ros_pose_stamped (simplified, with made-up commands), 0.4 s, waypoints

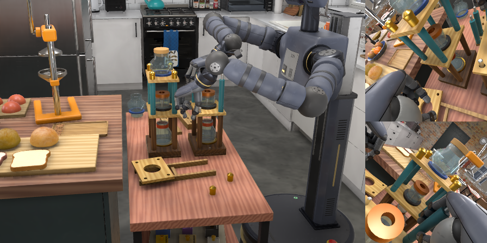R 535 80 234, 31 4 -95, 94 17 31, 11, tips 15 32 123, 25 58 126, 6 58 125, -10 42 56, -22 41 51. L 607 319 205, 1 0 -100, -76 65 0, 7, tips 15 -31 124, 16 -62 125, 7 -43 74, -10 -40 66, -22 -39 60. Base. Camera 865 1621 699, -17 -92 -36, -98 18 0
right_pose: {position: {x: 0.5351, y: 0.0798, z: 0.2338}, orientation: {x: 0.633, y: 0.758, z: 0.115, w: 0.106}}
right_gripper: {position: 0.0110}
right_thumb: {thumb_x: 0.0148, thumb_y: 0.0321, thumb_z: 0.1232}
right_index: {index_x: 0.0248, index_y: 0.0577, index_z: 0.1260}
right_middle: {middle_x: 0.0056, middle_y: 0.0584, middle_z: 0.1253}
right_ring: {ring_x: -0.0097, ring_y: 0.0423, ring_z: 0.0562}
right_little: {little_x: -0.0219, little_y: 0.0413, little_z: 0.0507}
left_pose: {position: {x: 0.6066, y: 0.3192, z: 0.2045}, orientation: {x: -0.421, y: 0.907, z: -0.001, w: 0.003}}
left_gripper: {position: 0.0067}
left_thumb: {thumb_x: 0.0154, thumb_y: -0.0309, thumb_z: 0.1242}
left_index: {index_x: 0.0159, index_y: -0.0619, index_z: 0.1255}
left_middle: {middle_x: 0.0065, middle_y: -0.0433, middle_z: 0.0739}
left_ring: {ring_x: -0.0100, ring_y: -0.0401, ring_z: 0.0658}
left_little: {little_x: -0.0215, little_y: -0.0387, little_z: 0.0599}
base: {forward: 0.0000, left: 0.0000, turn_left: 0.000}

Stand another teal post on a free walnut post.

right_pose: {position: {x: 0.5367, y: 0.0782, z: 0.2152}, orientation: {x: 0.634, y: 0.760, z: 0.104, w: 0.103}}
right_gripper: {position: 0.0000}
right_thumb: {thumb_x: 0.0162, thumb_y: 0.0397, thumb_z: 0.1216}
right_index: {index_x: 0.0229, index_y: 0.0512, index_z: 0.1239}
right_middle: {middle_x: 0.0056, middle_y: 0.0532, middle_z: 0.1234}
right_ring: {ring_x: -0.0098, ring_y: 0.0424, ring_z: 0.0560}
right_little: {little_x: -0.0216, little_y: 0.0414, little_z: 0.0507}
left_pose: {position: {x: 0.6097, y: 0.3196, z: 0.2023}, orientation: {x: -0.421, y: 0.907, z: 0.000, w: 0.001}}
left_gripper: {position: 0.0069}
left_thumb: {thumb_x: 0.0155, thumb_y: -0.0311, thumb_z: 0.1242}
left_index: {index_x: 0.0158, index_y: -0.0611, index_z: 0.1255}
left_middle: {middle_x: 0.0057, middle_y: -0.0434, middle_z: 0.0738}
left_ring: {ring_x: -0.0101, ring_y: -0.0401, ring_z: 0.0658}
left_little: {little_x: -0.0213, little_y: -0.0386, little_z: 0.0599}
